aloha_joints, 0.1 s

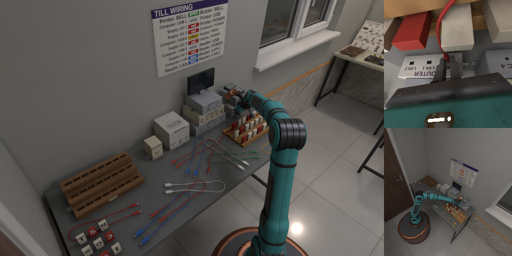R joints 22 14 99 22 38 -56, 841 -263 842, 55 2 -84, -29 94 -17, 11. Camera -261 519 1807, 71 -29 -64, -38 -93 0
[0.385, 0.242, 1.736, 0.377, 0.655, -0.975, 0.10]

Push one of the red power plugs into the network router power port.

[0.378, 0.254, 1.726, 0.405, 0.636, -0.990, 0.00]
